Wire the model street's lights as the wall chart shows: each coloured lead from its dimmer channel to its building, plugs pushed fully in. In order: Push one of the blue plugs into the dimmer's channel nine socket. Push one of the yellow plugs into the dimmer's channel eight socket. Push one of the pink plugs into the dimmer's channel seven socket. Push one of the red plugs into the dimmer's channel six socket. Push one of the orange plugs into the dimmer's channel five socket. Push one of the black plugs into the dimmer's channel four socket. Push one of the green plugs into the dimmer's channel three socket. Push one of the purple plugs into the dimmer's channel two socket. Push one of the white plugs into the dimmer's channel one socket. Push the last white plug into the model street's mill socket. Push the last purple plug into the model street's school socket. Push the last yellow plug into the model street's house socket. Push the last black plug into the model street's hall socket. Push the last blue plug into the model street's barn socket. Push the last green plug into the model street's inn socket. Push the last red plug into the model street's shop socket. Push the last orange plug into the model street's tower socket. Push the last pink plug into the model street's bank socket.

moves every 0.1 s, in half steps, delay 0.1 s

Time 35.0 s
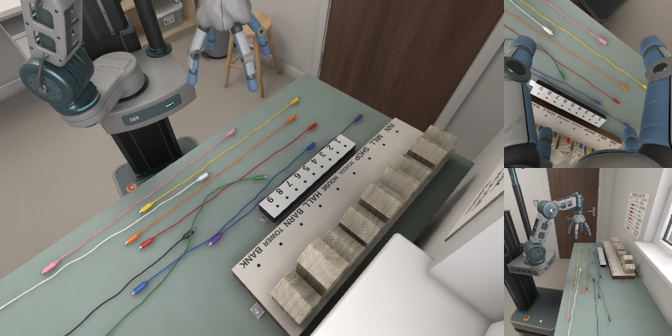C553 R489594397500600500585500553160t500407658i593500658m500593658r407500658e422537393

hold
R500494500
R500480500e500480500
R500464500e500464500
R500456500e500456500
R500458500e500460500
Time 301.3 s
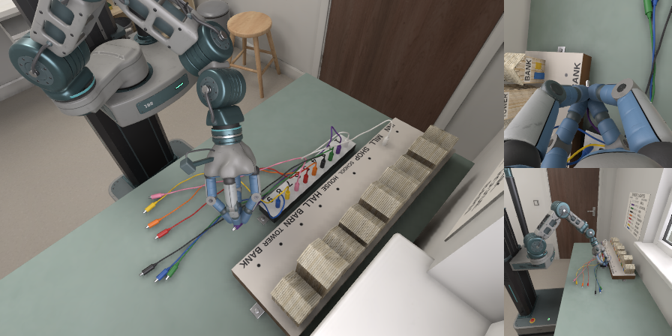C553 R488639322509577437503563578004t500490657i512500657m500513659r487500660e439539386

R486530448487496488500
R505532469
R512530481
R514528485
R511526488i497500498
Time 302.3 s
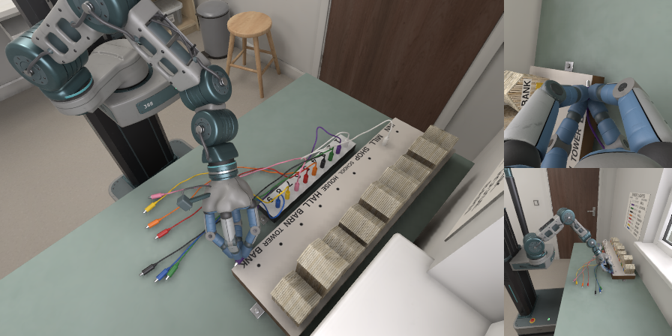C553 R490649312512572431505569572003t500490657i512500657m500513659r487500660e446549381

R503506497497504503500t500490500i508500500m500502498r499500497
R502506496496504504500t500486501i512500501m500506499r494500498
R502508496494506505500t500490501i509500501m500507499r493500498
R503508497490510509500t500496500i504500501m500507500r493500500
R506508497484514512500t500501500m500506500r493500501
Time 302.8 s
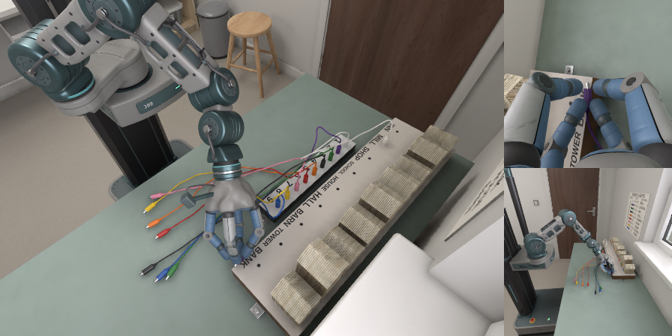C553 R490650311506568427506573568023t500477658i523500657m500519657r483500656e451553382

R506510500481518515500i499500500m500502500
R505512503478520517500t500502500i498500500m500499500r496500501
R505512503478520517500
R505512503479518519500t500501500i498500500
R504506502479518516500t500501500r502500500
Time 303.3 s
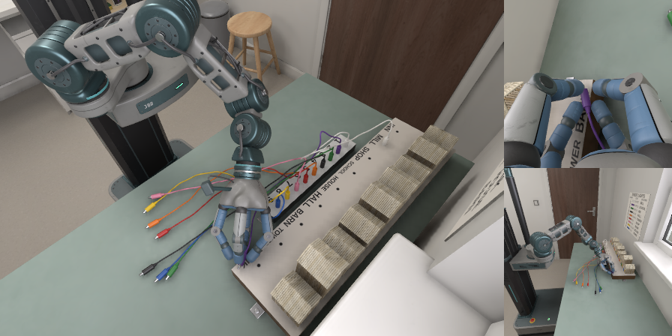C553 R492652311484552416505585552021t500479658i521500658m500520657r478500657e469567387

R505508503482516513500r502500500
R501506501490510509500r503500500
Rt500504500i496500500m500496500r504500500
Rt500505500i495500500r505500500
Rt500502500i498500500m500498500r503500500
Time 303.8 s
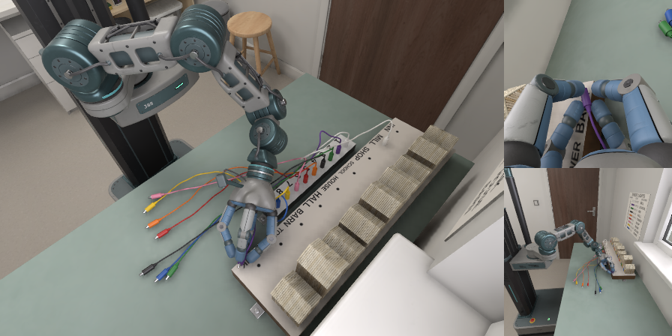C553 R492652312475543413503590544017t500483658i518500658m500519658r480500658e476575389

Rt500505497i492500496m500490496r510500496
Rt500510495i484500492m500482491r518500491
R497502500t500516491i476500486m500473484r527500484
R497500500t500518489i474500481m500466477r533500478
R497498500i476500482
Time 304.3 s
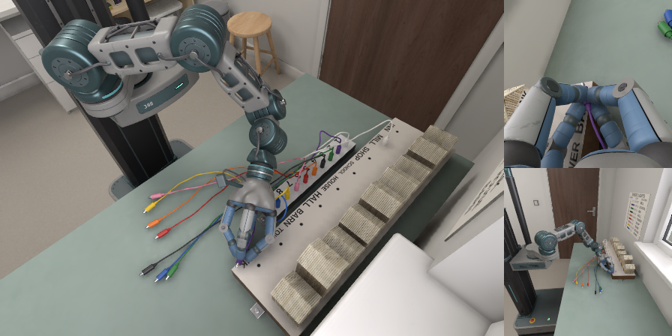C553 R492652312475543414503590544007t500489655i508500654m500515657r484500657e476575389

R497496503m500468478
R497494503i477500483
R496492504
R494486505503498497500e480486502
R491482508504494496500
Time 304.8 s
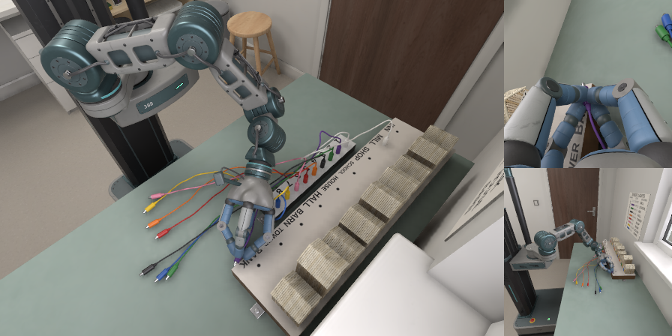C553 R491650313475544414503589545007t500489654i508500653m500515657r484500657e474572389

R485476511507494493500
R485476511509492495500
R487476509509492495500
R490480507509494495500
R496490504507496496500
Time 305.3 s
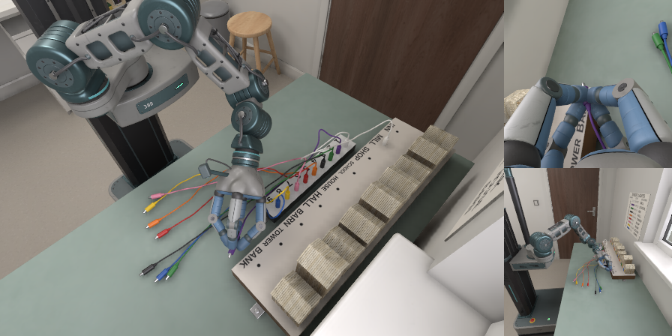C553 R488644315484552416505586552007t500489654i508500653m500515657r484500657e464561390

hold
R500500500
hold
R499496501500502500500
R494486505506504497500
R492474509513506496500
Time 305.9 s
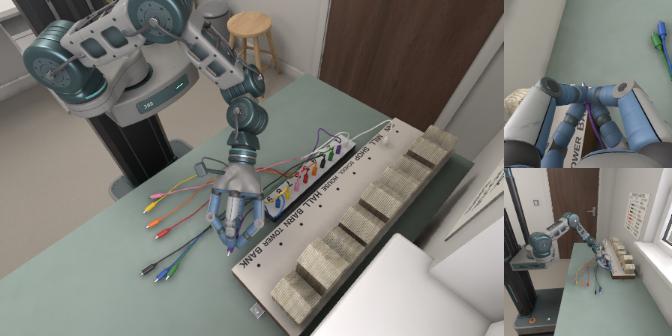C553 R488643316484553417505584553007t500489654i508500653m500515657r484500657e462558390

R500460508520508495500
R512448505526510496500
R525434501530512492500
R533430500533514489500
R538436506535514488500
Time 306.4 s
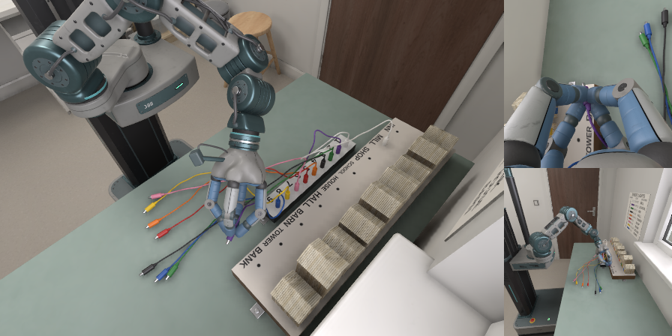C553 R490630318481571432516570569006t500489654i508500653m500515657r484500657e455544385

R545450514533514486500
R554468527532514482500e509494484
R560484537532514482500e512510487
R563494543531514480500e515510487
R564498545530514479500e509510486
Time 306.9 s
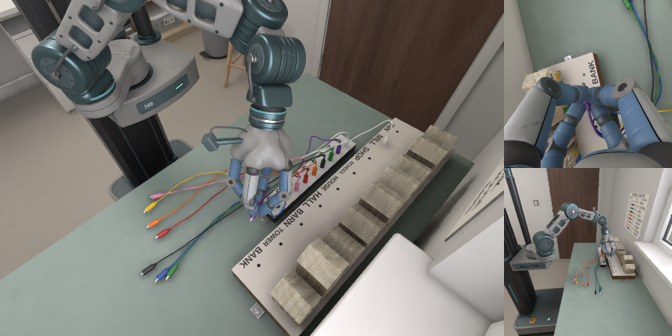C553 R504621326486590459534543584006t500489654i508500653m500515657r484500657e457542381

R563496546530514479500e504514486
R561496545531514478500e491522481
R563498543530514476500
R561496545528514475500
R563496546527514473500
